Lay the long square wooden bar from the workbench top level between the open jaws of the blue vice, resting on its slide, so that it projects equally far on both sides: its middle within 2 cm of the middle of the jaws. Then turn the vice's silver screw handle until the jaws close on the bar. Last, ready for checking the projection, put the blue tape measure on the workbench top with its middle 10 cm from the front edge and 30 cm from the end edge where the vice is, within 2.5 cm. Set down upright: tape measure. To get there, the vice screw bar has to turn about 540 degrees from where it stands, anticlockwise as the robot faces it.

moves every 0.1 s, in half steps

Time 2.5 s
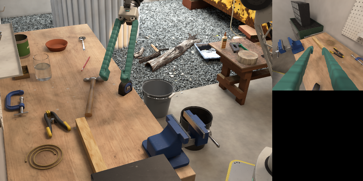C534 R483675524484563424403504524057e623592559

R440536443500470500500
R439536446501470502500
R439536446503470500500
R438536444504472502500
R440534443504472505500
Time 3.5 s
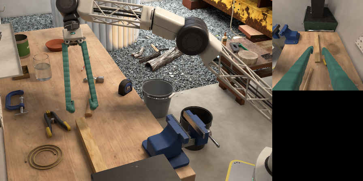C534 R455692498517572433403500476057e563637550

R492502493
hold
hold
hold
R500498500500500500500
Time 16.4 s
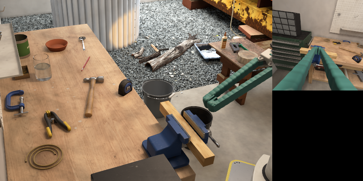C534 R574677486418542460456500590000e787612533

R500540500e500540500
R500538500e500542500
R500540500e500542500
R500540500e500542500
R500532500e503542500
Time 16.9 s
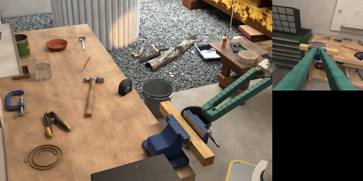C534 R574688486418542460456500590000e787623533

R500518500e503532500
hold
hold
hold
hold
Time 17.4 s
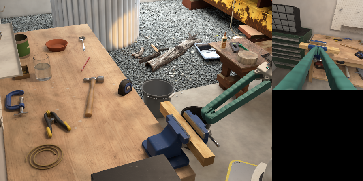C534 R574691486418542460456500590000e787627533

hold
R504498482498494501500
R510498463498488501500
R516506448500482500500
R520516437500480497500
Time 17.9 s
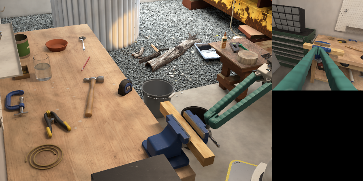C534 R576691478422541453448500586000e786626534

R521534432502478493500
R524552435506476491500
R522570446508480487500
R520582463511486484500
R511590484512492483500
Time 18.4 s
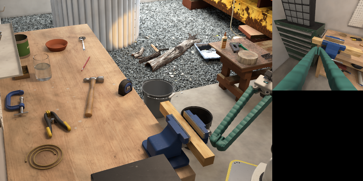C534 R581708464434552446436499577000e775621542

R506594505511498482500
R503592528511506482500
R499582548512514483500
R488564567510522487500
R480546580507526490500
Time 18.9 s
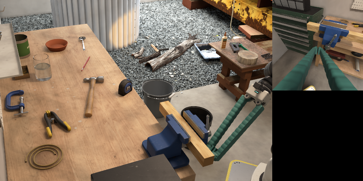C534 R580728475438566458444500583000e765617542

R476524588505530494500
R471504592503532498500
R472480586500530500500
R470460580498528504500
R473440568497524510500
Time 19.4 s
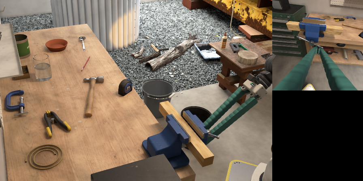C534 R573725497429566475467501594000e769618538

R477424550496520515500
R481412532497514520500
R487410510496504521500
R492406489494496522500
R498416471493492518500
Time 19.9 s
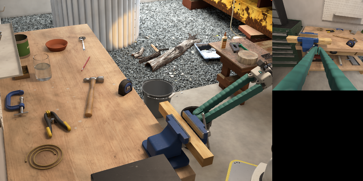C534 R569702500417551476472500596000e782624538

R504438459495486514500
R509450448495482514500
R514460435494480512500
R520470423494476509500
R522486413498472504500
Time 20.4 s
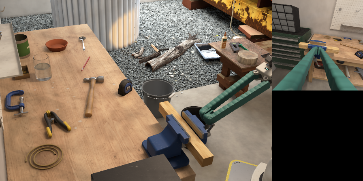C534 R573691484419542459455500589000e786627535

R524506412500470500500
R526530415502472496500
R526550425504474492500
R526568441506480488500
R517582460509486486500
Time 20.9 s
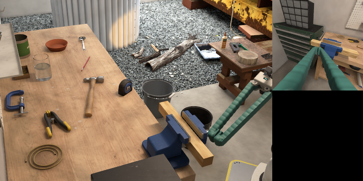C534 R579702465432549446437500578000e776622540

R514590482512492483500
R511596502513498480500
R505590526512506483500
R500586547511514484500
R490570567510522487500
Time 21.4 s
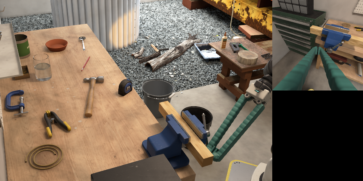C534 R579725470439564453439500580000e764616542

R482552579509526488500
R473528588505530494500
R471508592502532496500
R472482589500532500500
R469462586499532506500
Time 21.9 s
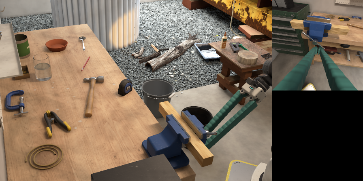C534 R573727492432567472462501593000e765617539

R473444570498526511500
R477432552497520512500
R481424534496514515500
R487426520498508517500
R489426506496502518500
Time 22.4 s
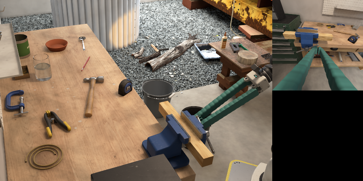C534 R568710502421557479474500597000e776622539

R492434493496498515500
R496448485497496512500
R501458482497494510500
R501468482498494507500
R502474483498494504500
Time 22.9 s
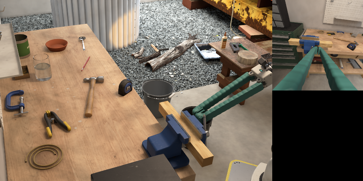C534 R568699498416548474470500595000e782625538

R502480489498496504500
hold
hold
hold
hold
R501498494
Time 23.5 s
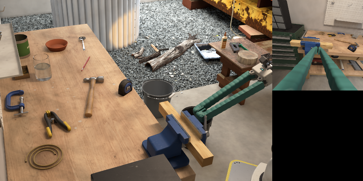C534 R568697497416547472469500595000e783625537

R501496492500498500500
R502492489500498503500
R502492489500498503500
R503492490500496503500
R503492490498496501500
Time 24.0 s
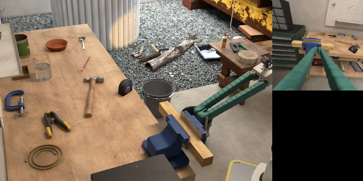C534 R569695494416546471467500594000e783625538

R503492490498496501500
R502492489
R502492489500498503500
R502492489500496503500
R503492488498496501500
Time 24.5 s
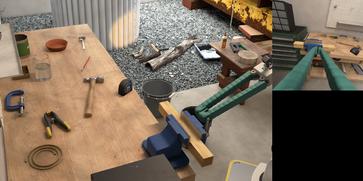C534 R569693492416544468464500593000e784626537

R503492488498496501500
R501500502500500500500
hold
R500502503
hold
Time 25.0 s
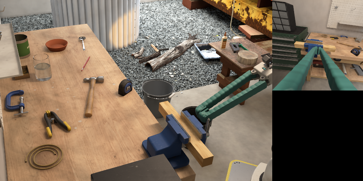C534 R569693492416544467463500593000e784626536

R500502500
hold
R500498503500500500540
R498494514497500500540
R493490530497502500540
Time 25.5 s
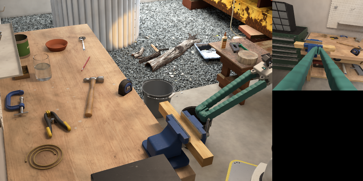C534 R569693492416544467463500593000e784626532

R476482548500504497540
R461478562503506498540
R448476571506508498540
R442476579506508498540
R433478580508506497538
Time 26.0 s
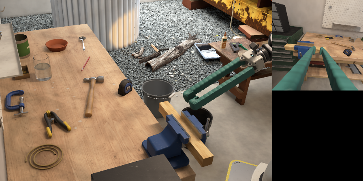C534 R559686509416546471467499594031e771620514

R428480577506504495500
R423480570506500495500
R418480564505496496500
R416482561505492496500
R414484559504488495500
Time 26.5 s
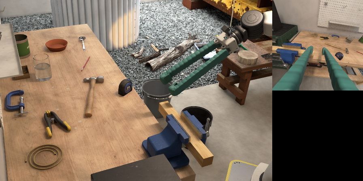C534 R537681528420553470463497593060e740609513

R418488561502486496500
R424494565502484496500
R432500566503484498500
R437510570502482499500
R442514573502482499500
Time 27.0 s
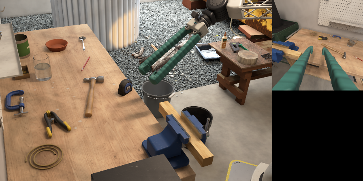C534 R518680545430558459448497585060e703603526

R449522578500482497500
R456524578499482498500
R461532584499480498500
R465536586499480498500
R468536584497480500500
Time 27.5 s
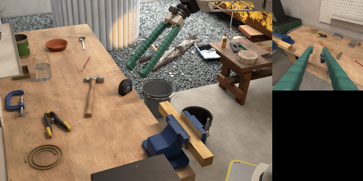C534 R506688567441560447433499574060e671606549

R472532576497482500500
R478528564498486501500
R485520544498488501500
R492510523
hold
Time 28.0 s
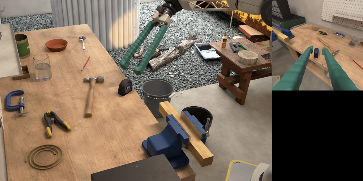C534 R501694582449560438423501564060e653613566

hold
R500500500
R499502498501500502500
R495520486501498502500
R489540476500496500500
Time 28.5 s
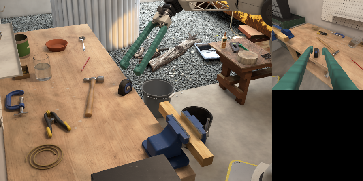C534 R500696581448559438423500564060e653613566

R486552471500496500500
R484556472
R485556474500498500500
R486552478
R488544484
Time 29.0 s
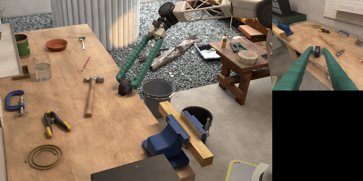C534 R496710574450559437422500562060e648614566

R490534487502500499500
R494518495
R499506498
hold
hold
R500498500500500500460
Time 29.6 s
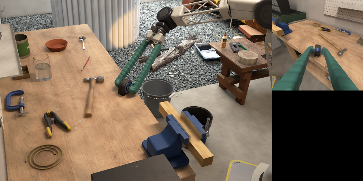C534 R495715572450560437422500562060e647615566

R499500498500500500460
R500500500500500500460
hold
R500498500500500500460
R499500498500500500460
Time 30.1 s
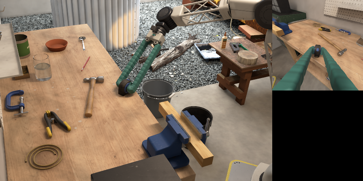C534 R495715572450560437422500562033e647615566

R502500499500500500462
hold
hold
hold
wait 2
R501476492502498503500
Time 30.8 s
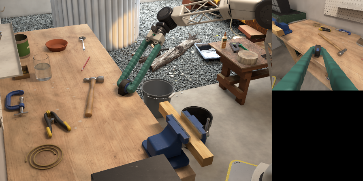C534 R495715572450560437422500562031e647615566

R503450480505496506500
R508428467507494510500
R509418456508492511500
R514422442506488511500
R519434428504482509500
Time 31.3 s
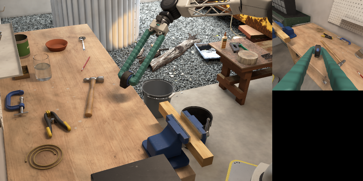C534 R497698562450560438418490556031e655611558

R522452419502476506500
R526466411501472502500
R525484404500470500500
R527494402499470498500
R527504402498470497500
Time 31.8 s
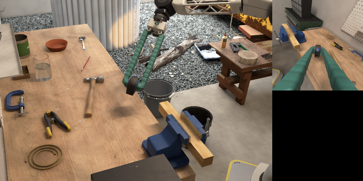C534 R505690535467562429406487533031e654610552

R525510404496468495500
R521524404494470492500
R517540410493472490500
R510550423493476490500
R506554438494482489500
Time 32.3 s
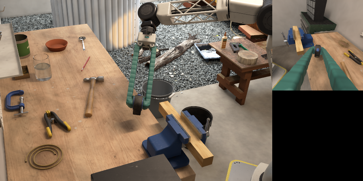C534 R509699512490561422401495509031e641614551

R502550456494488489500
R500538470495492494500
R500520487498496497500
R500506497
R500500500
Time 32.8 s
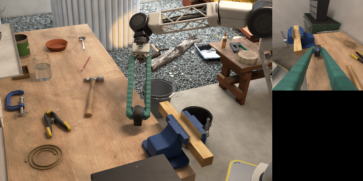C534 R509706506497560420400500504031e632617551

hold
R500502500
R500514497
R501530494
R500532493
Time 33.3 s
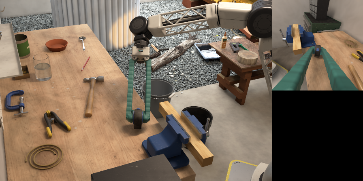C534 R509711505497559420400500504031e632617551

R499526496
R502520499
R502516499
hold
hold
hold
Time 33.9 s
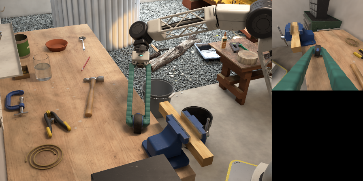C534 R509715505497560420400500504031e631618551

R500500500500500500523
hold
hold
hold
hold
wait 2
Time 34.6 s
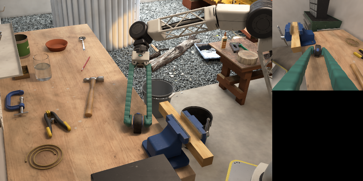C534 R509715505497560420400500504054e631618551

hold
hold
hold
R501476512
R501450522502502499500
R502428533
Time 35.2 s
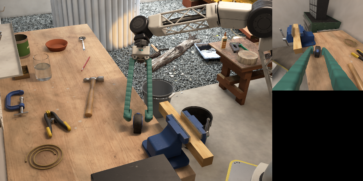C534 R510708508496560420400500505054e632617551

R503420540500500500500
R502422546
R502428543
R502444536
R502460529
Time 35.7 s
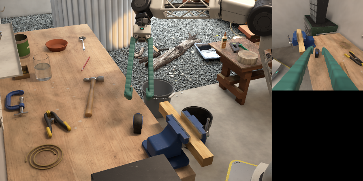C534 R510689518496561421400500505054e634617555

R501480514
R501492504
hold
hold
hold
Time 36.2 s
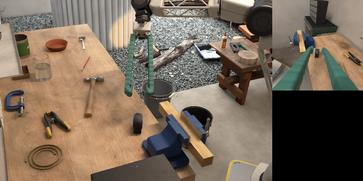C534 R510688520496560420400500505054e633618556

hold
R500500500
hold
hold
hold
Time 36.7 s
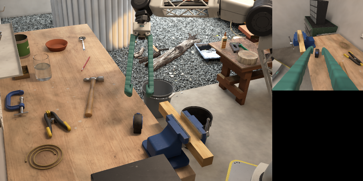C534 R510688520496560420400500505054e633618556

hold
hold
hold
hold
hold
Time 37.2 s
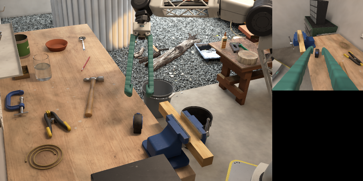C534 R510688520496560420400500505054e633618556

done
